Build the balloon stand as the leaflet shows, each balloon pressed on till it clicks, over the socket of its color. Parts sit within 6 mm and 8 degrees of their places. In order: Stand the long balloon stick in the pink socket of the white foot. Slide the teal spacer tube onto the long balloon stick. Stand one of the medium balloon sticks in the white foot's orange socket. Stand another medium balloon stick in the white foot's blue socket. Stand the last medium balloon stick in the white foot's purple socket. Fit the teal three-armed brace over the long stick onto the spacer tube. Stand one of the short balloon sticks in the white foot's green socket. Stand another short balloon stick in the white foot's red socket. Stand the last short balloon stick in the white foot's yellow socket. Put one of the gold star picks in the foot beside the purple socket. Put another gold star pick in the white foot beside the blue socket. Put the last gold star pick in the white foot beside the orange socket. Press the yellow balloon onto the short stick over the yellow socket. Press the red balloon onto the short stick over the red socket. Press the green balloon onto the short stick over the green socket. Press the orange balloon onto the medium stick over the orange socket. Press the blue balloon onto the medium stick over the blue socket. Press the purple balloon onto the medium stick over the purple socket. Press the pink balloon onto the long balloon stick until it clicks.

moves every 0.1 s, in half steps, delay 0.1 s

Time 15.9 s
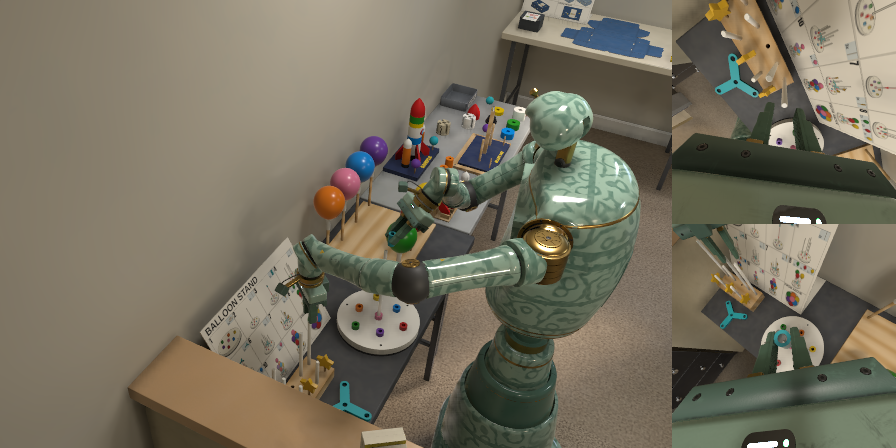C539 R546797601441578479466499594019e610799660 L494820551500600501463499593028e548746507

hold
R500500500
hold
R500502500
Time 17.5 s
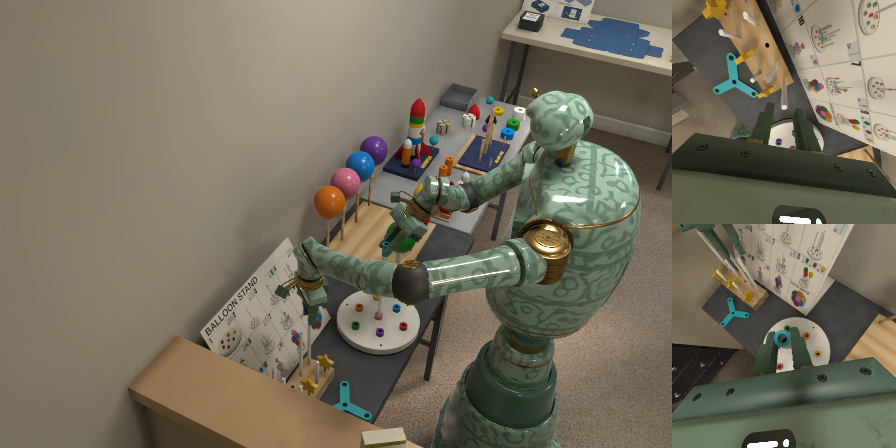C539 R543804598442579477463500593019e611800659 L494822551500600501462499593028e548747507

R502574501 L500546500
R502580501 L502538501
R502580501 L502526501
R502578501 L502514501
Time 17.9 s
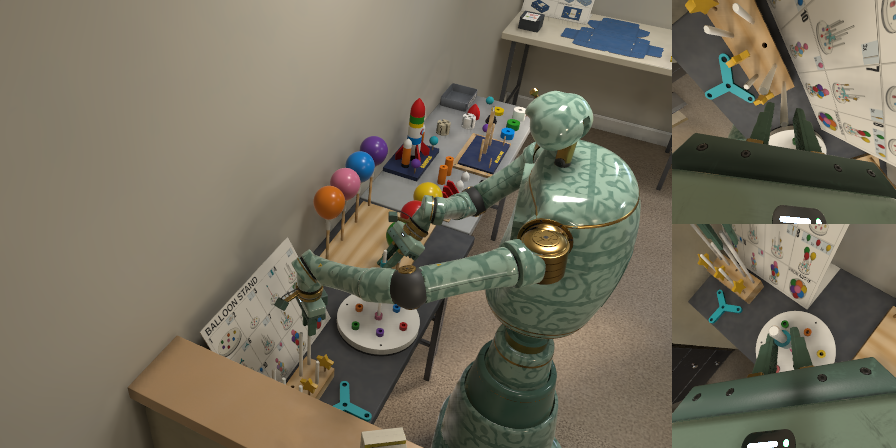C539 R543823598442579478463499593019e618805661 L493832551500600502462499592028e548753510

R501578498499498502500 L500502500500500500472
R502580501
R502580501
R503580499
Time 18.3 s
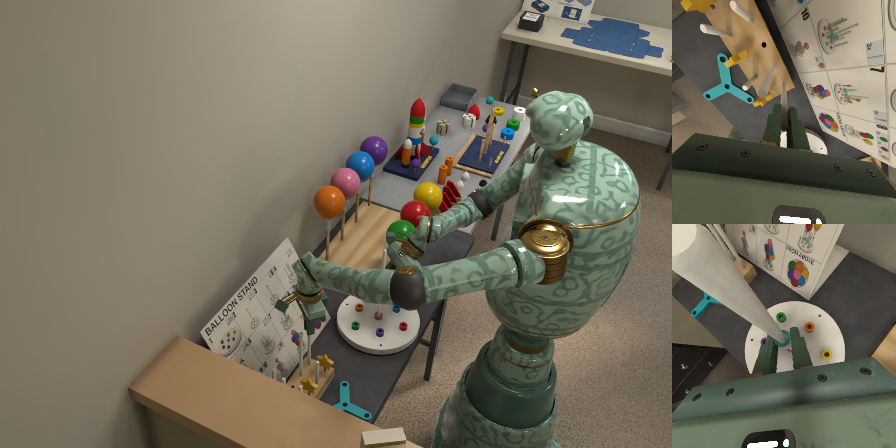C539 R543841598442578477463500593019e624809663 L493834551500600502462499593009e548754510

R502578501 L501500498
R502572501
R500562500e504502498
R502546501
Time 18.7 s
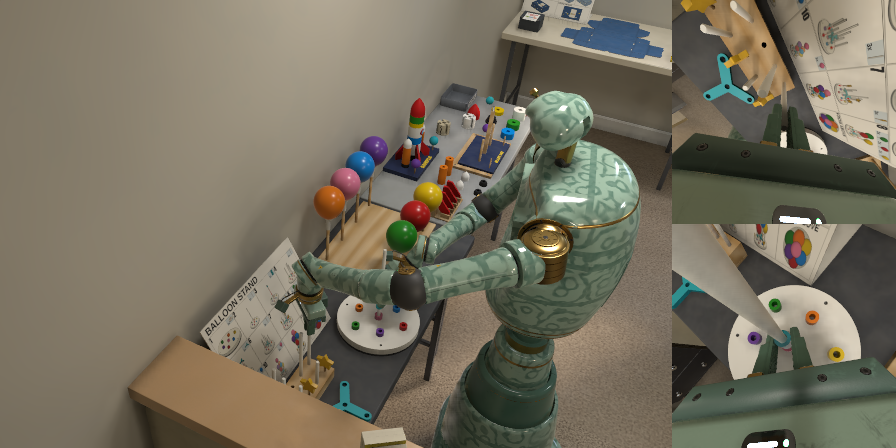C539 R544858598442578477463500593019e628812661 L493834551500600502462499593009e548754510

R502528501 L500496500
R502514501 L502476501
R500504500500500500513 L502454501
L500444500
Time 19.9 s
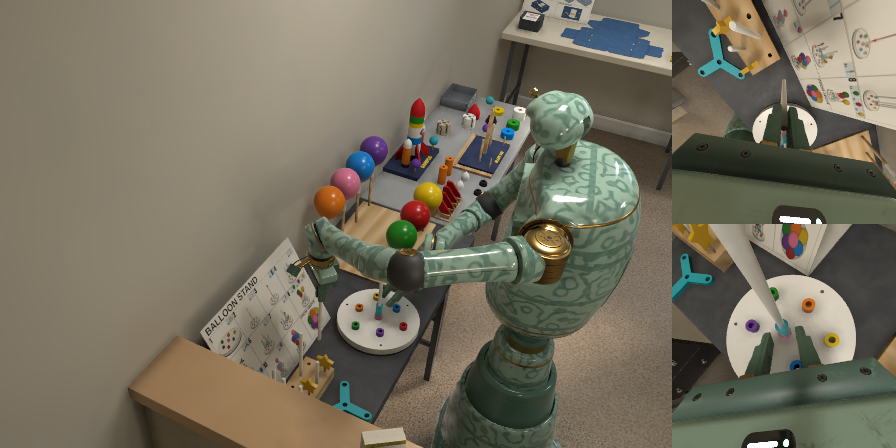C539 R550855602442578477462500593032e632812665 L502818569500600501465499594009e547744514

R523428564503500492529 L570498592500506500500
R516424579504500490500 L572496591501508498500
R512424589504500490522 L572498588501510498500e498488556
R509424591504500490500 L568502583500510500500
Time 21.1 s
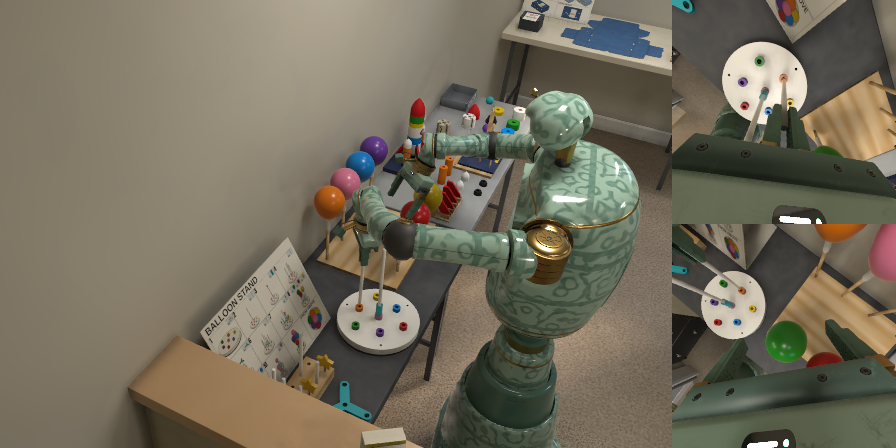C539 R559807659460590484462500593109e637782706 L531821606500600501479499598009e546743539

R512442589505500489500
R511456569503502492500
R508470548502502494500
R504482524502500497500
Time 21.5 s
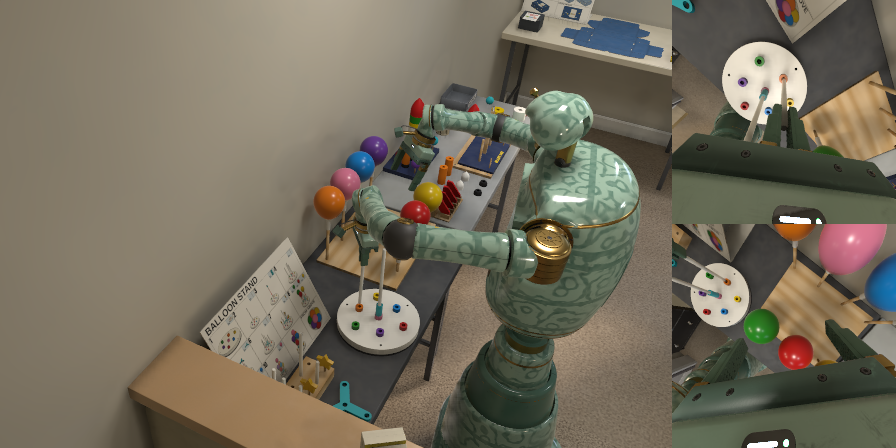C539 R562797675465593486462500593109e642770713 L531821606500600501479499598009e546743539

R500494507
hold
hold
L497510501497502498500
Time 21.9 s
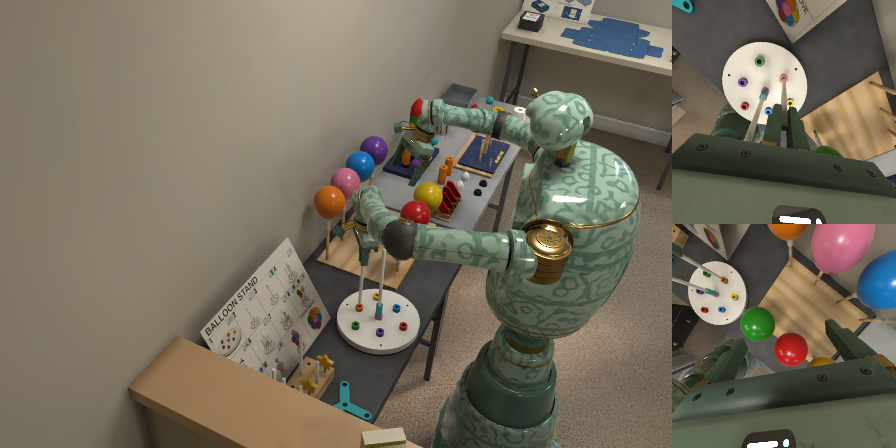C539 R562795678467593486462500593109e642768714 L531821606500600501479499598009e546743539

L494520501496502495500
L497522501
L500518500
L501510498
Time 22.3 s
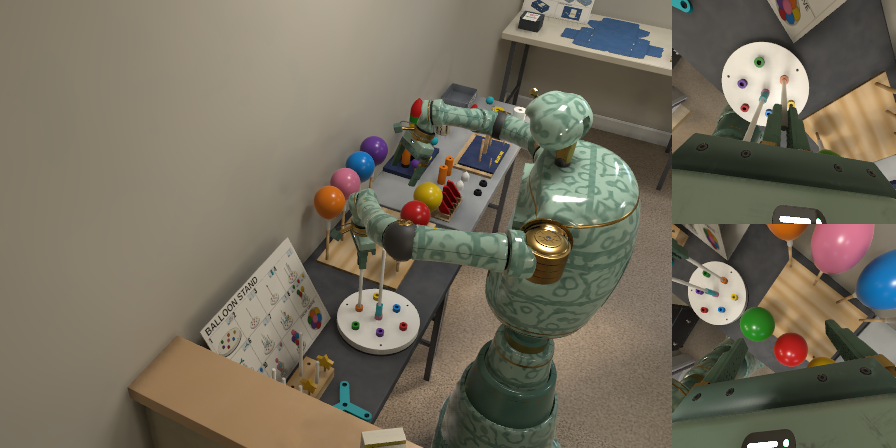C539 R562795679467593487462500593109e642768714 L530825607502600499479501598009e547746541

hold
hold
hold
L500518500
L500534500
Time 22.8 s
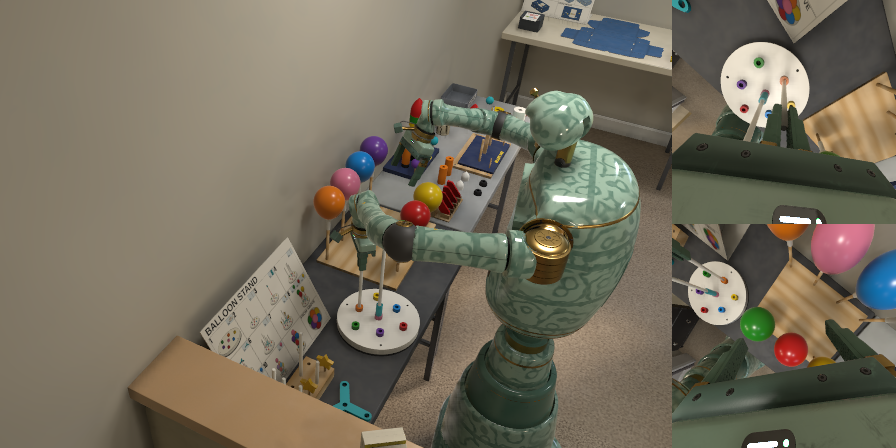C539 R562795678467593487462500593109e642768714 L530826606502600500479501598009e547747541

L500534500
L501524498
L501512498
L500504500500500500513
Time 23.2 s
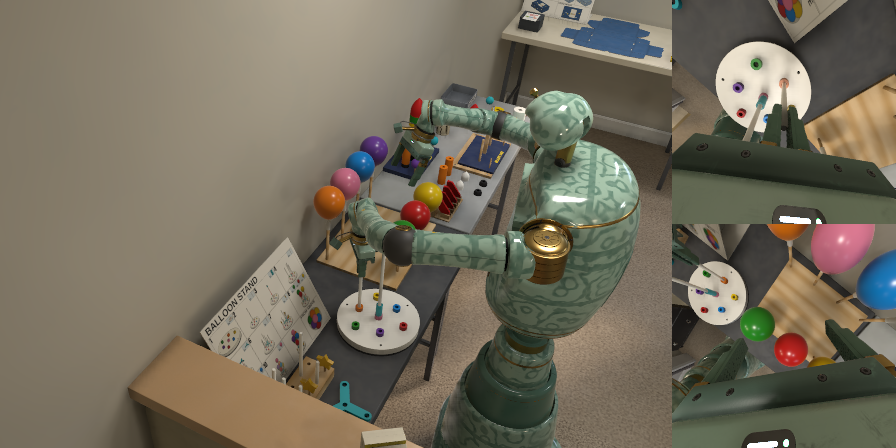C539 R562795678467593487462500593109e642768714 L530832607503600499479501598009e547752542

hold
hold
hold
L503494499
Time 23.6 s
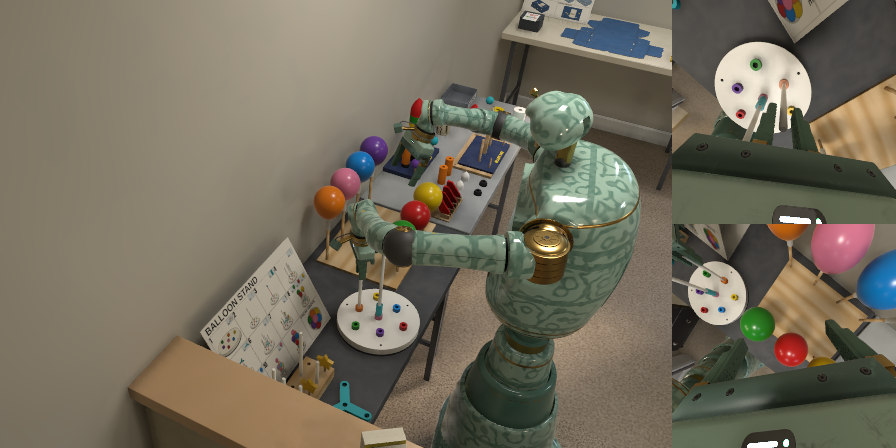C539 R562795678467593487462500593109e642768714 L529834607503600499479501598022e547752543

L503474499
L501454498
L498448496
L497452493499498502500
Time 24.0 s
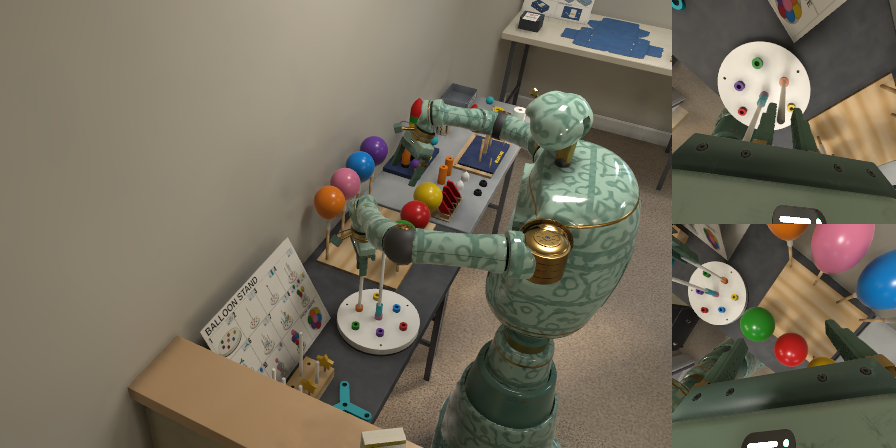C539 R562795678467593486462500593109e642768714 L530828606502600499479501598022e547749541

L487464480500494504500
L477476462500492504503
L466484438498488506500
L452488419496484510500
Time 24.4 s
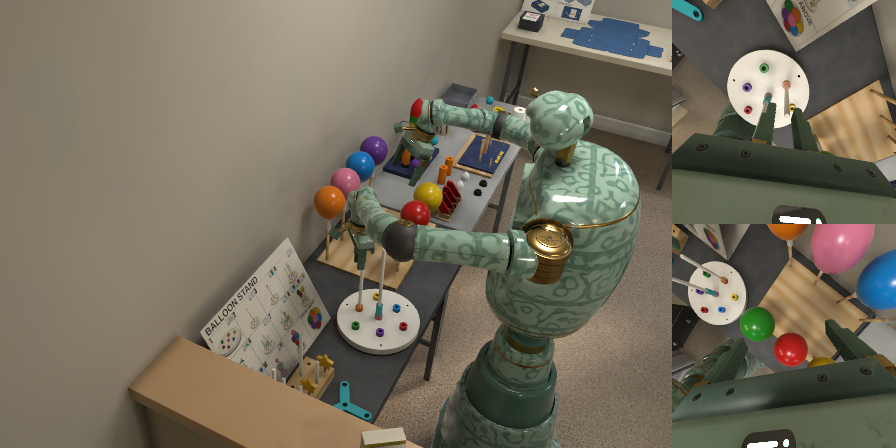C539 R562795679467593486462500593109e642768714 L527820602500600499476501597025e546743536

L445492411495482511500
L446494406495480511500
L444496405495480511500
L442498404495480511503
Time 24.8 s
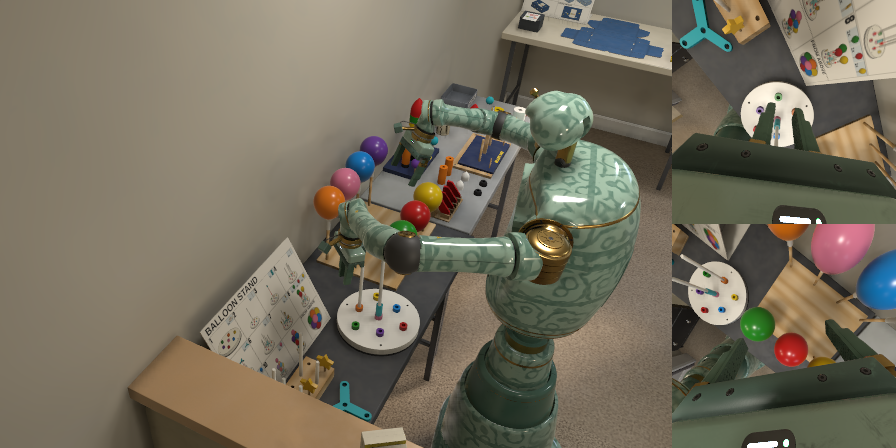C539 R562795678467593486462500593109e642768714 L515818583492600496463501593025e546740522

L444496405494480513500e510492447
L445496404494480513500e510488454
L445498404492478512500e510498459
L444500405492478512500e510502466
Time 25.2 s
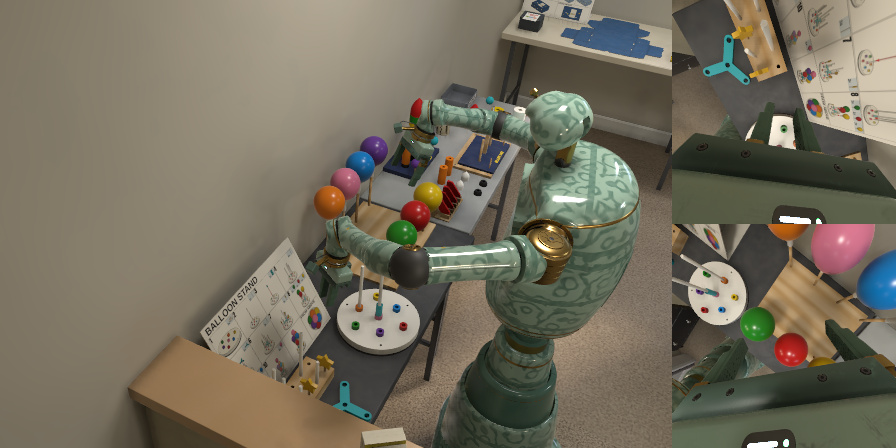C539 R562795678467593486462500593109e642768714 L504818564485598491450500587028e548739510

L442500404492480512500e510502469
L445500404491480511500e508506477
R503500499 L447506405491478511500
L445506408491478511500
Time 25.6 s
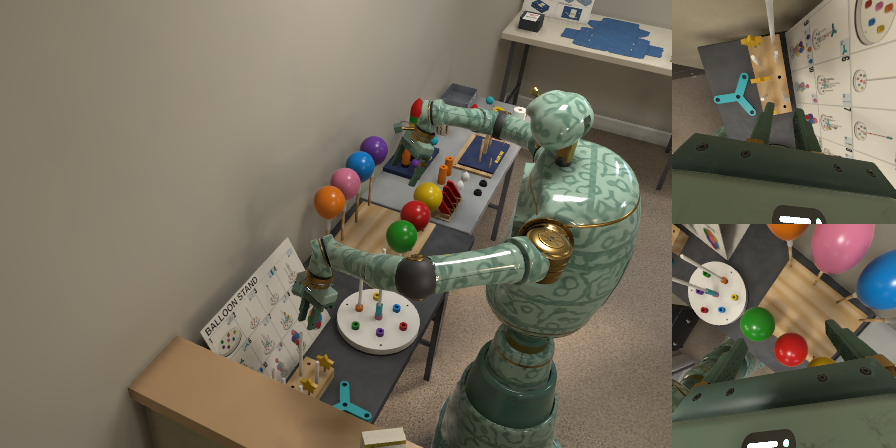C539 R562795678467593487462500593109e642768714 L490818540479596482435500576028e550740503

L449508413492480509500
L454508419490482508500
L464508437491486506500
L476506459495490504500
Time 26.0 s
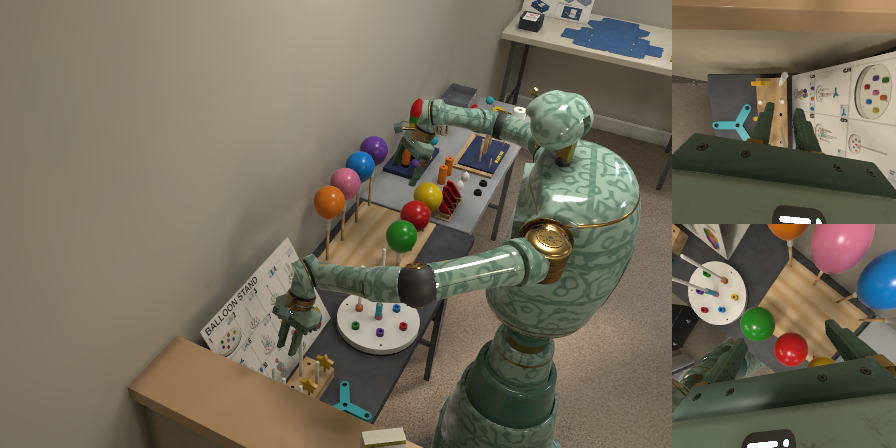C539 R562794678467593487462500593109e642768714 L478820520476593472424500565028e550744502

L487502480498496503500
hold
hold
hold
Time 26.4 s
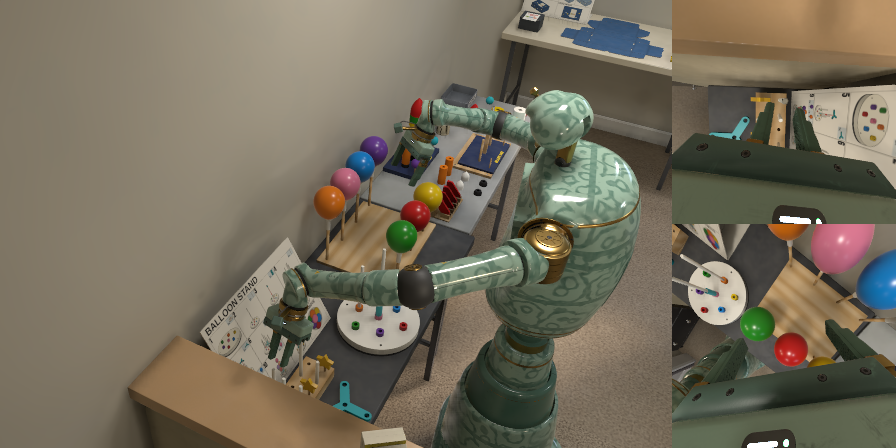C539 R562794678467593487462500593109e642768714 L475821514475592469421500561028e550746503

L496516495
L491534487
L489542484502500501500
L488542485
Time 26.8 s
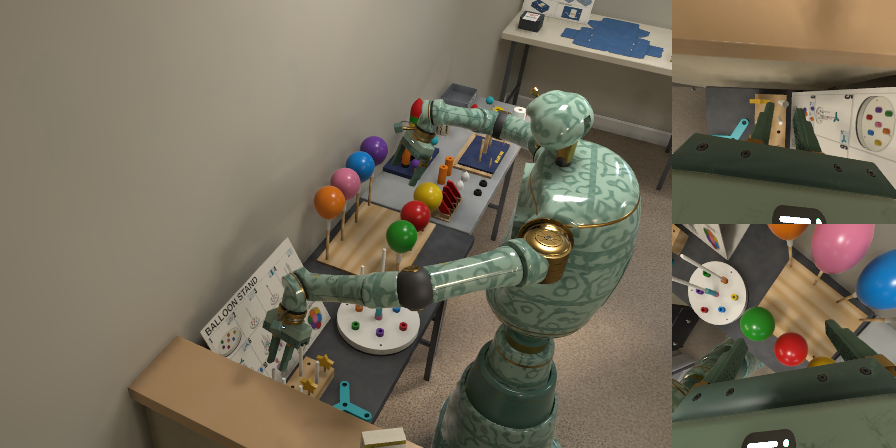C539 R562794678467593487462500593109e642768714 L474824513475592469421500561028e550748504

L491534487
L495524490
L498512496
L500502500499500502472
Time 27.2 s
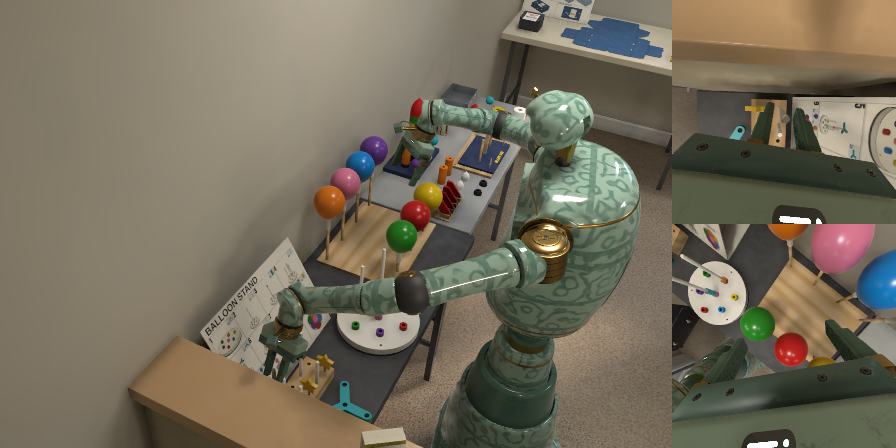C539 R562794678467593487462500593109e642768714 L472833510475592470421499561028e549755507

hold
hold
hold
L501494498
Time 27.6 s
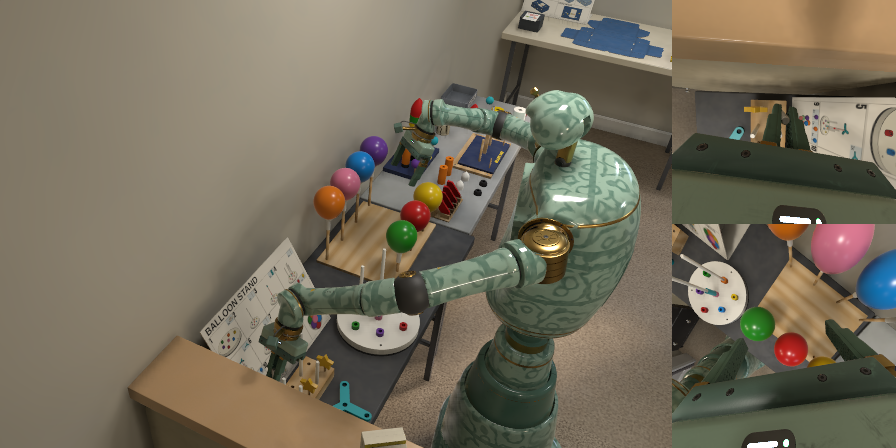C539 R562794678467593487462500593109e642768714 L472833510475592469421499561009e549755507

L500472500
L500448500e501462484
L500434500
L502426501
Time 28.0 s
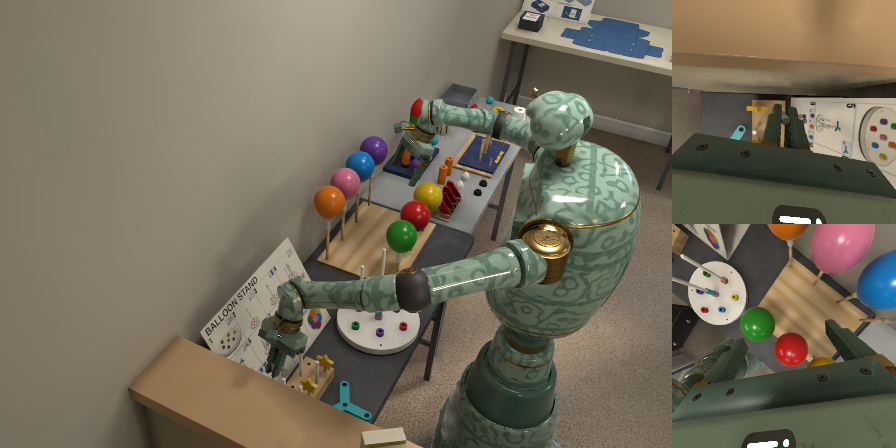C539 R562795678467593486462500593109e642768714 L471825510474592469421499562009e549751505

L509414508501502498500
L517406513501506498500
L530408524500510500500
L543418537500514500500
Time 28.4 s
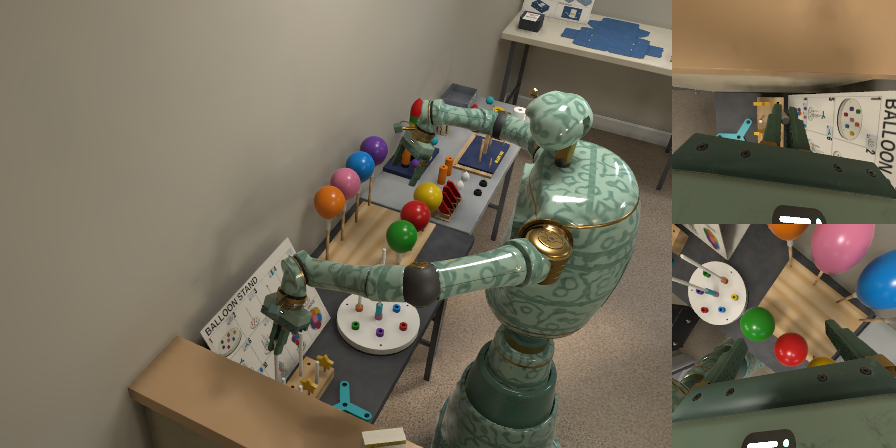C539 R562794678467593487462500593109e642768714 L474806512473592471423498564009e551740499

Re500500500 L556430550498520499500e523452467
L565442558499524497500e522456473
L577456565501526498500
L583470571501528498500
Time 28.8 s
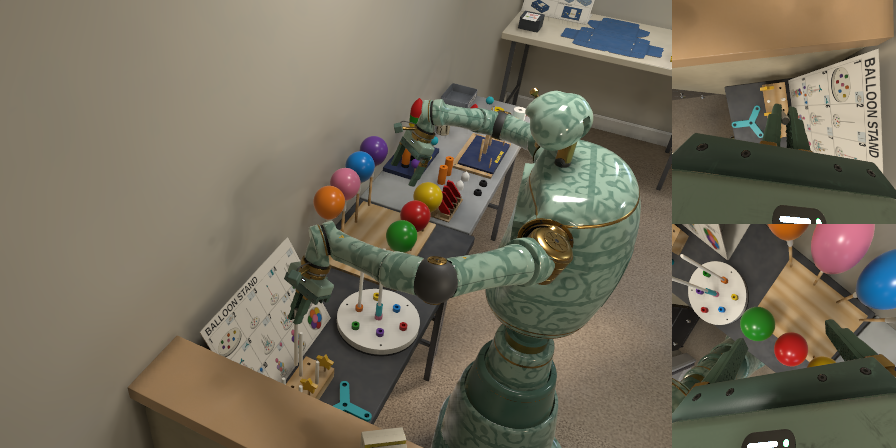C539 R562794678467593486462500593109e642768714 L487791524468592475435498576009e557730491

L584484573499528497500
L586494574499530497500
L587504576501530498500
L587512576501530498500
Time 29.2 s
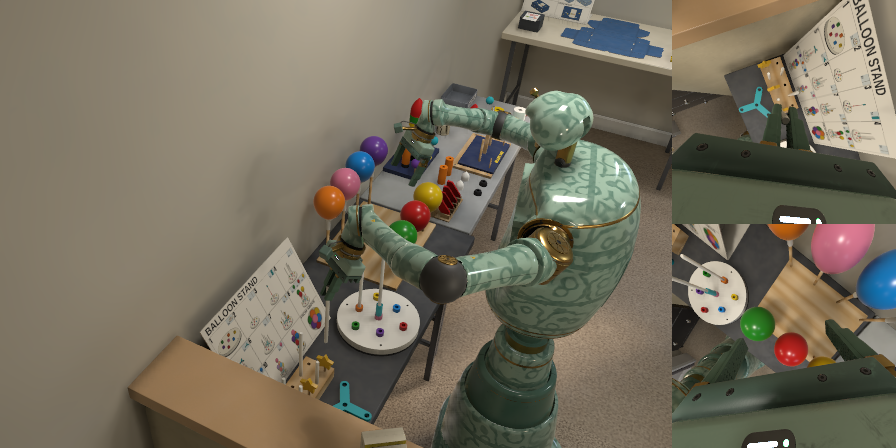C539 R562795678467593486462500593109e642768714 L506788540464591482453499588009e560726487

L585518578501530498500
L585522578501530498500
L583528579498530499500
L582532580499530497500
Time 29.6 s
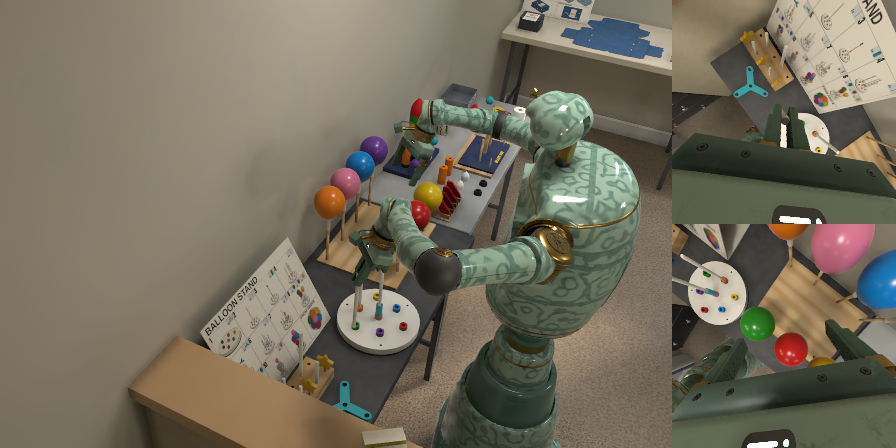C539 R562794678467593487462500593109e642768714 L522792554461591489472499596009e558724491

L578536583501530498500
L575538583501528498500
L572542584501528498500
L568546586501530498500
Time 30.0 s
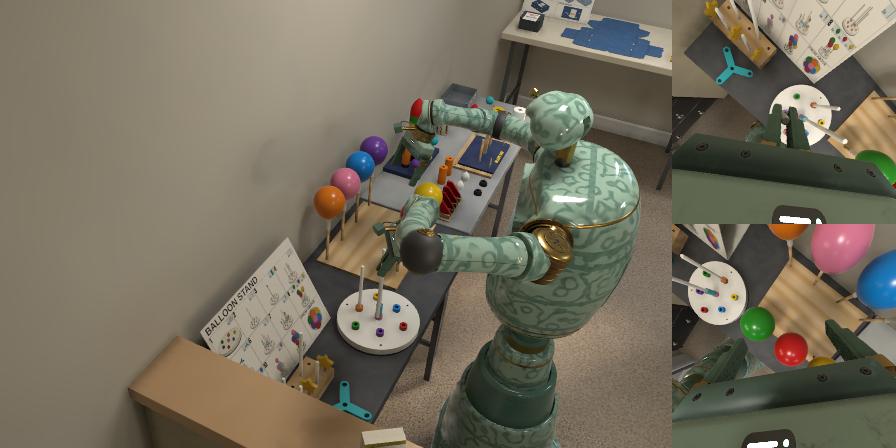C539 R562794678467593487462500593109e642768714 L541801574460591498496500600009e551725507

L560548588501530498500
L552552590501528498500
L543556589503526499500
L533554583502526501500
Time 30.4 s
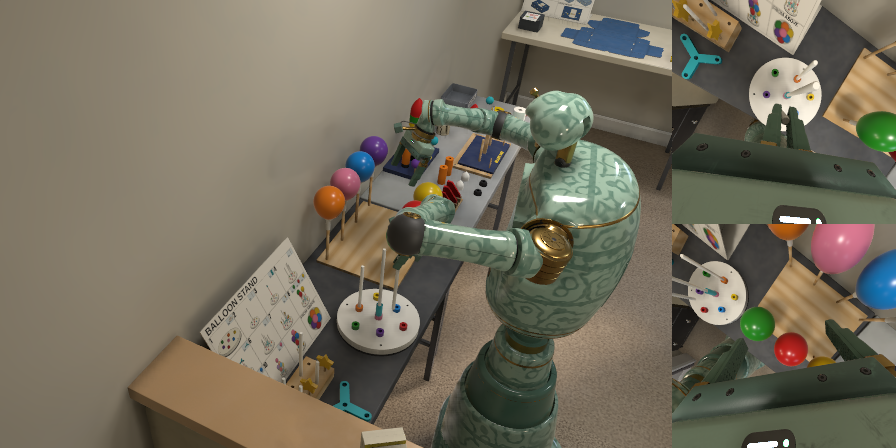C539 R562794678467593487462500593109e642768714 L553812594461592506517501598009e547731528

L522544566502520501500
L512532545501514498500
L506518525
hold
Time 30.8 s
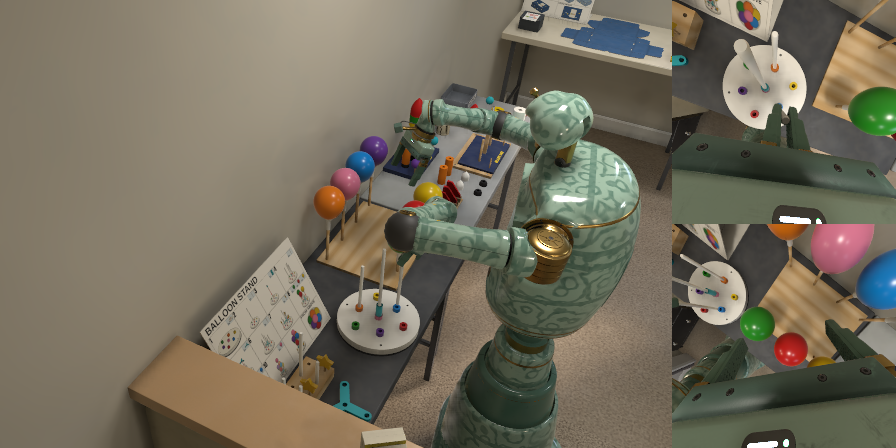C539 R562794679467593487462500593109e642768714 L557821607462592512530500595009e547740542

L500500500502500501500
hold
hold
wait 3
L499500497
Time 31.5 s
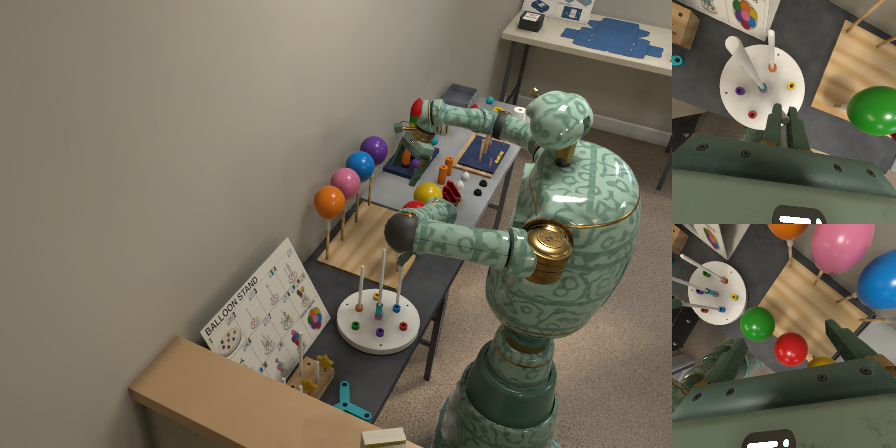C539 R562794678467593487462500593109e642768714 L557821607462592513531500595009e547741543

hold
hold
hold
L501508498
L501518498
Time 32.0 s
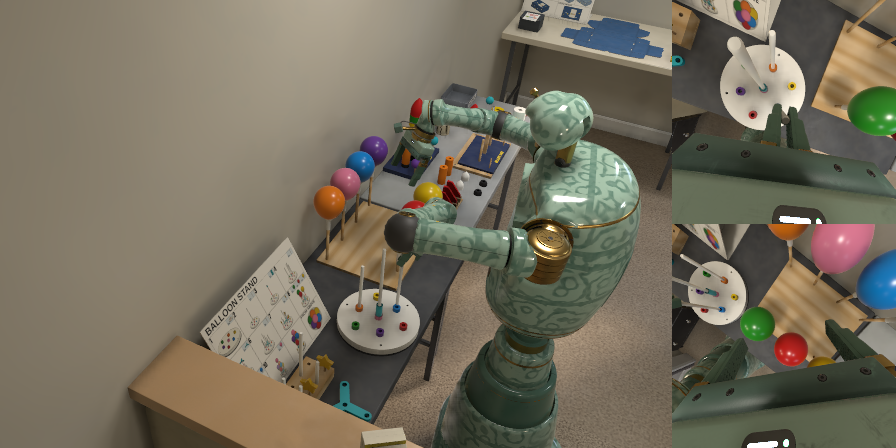C539 R562794678467593487462500593109e642768714 L557821607462592512531500595009e547741542

L501520498
L501518498
hold
hold
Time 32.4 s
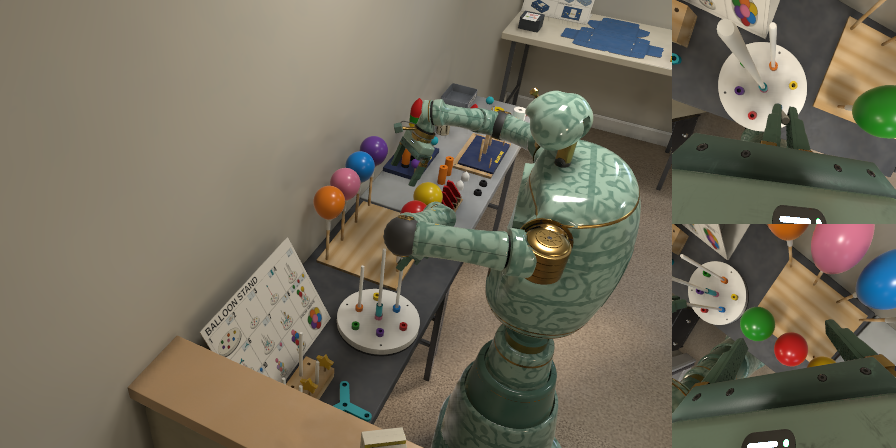C539 R562794678467593487462500593109e642768714 L557825607462592512531500595009e547744543

hold
L500518500
L500534500
L500534500
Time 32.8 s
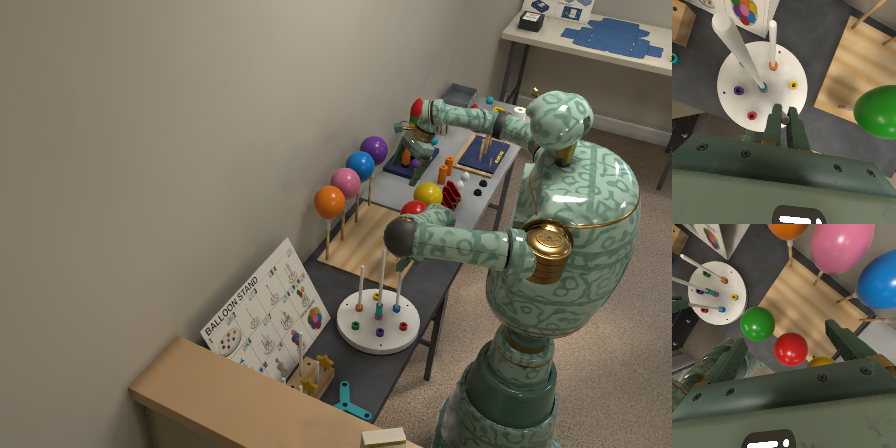C539 R562794678467593487462500593109e642768714 L557826607462592512531500595009e547746543

L503526499
L503514499
L501504498500500500513
hold
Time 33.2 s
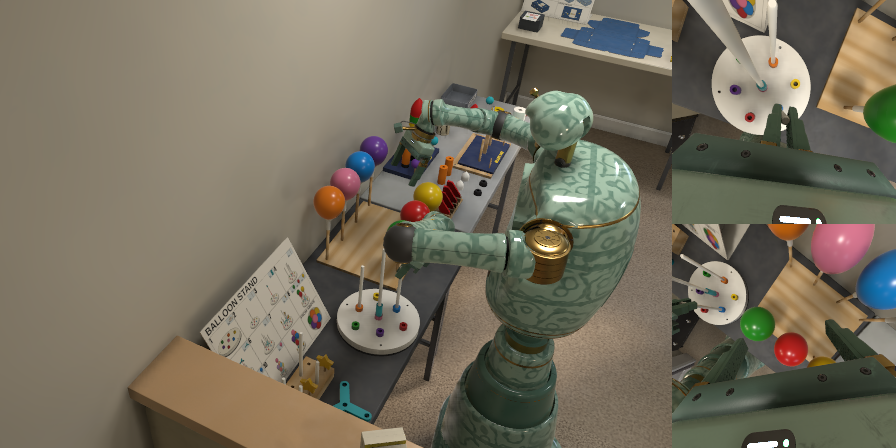C539 R562794678467593487462500593109e642768714 L557833607462592512531500595009e547750544

L500500500
hold
L503494499
L512474496
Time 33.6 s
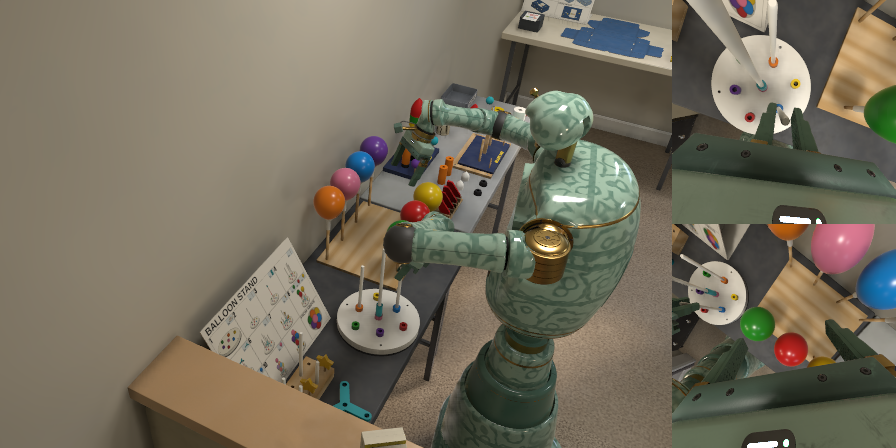C539 R562794678467593487462500593109e642768714 L557833607462592512531500595022e547750543

L519454493
L519450488
L511458483
L494468468498498499500
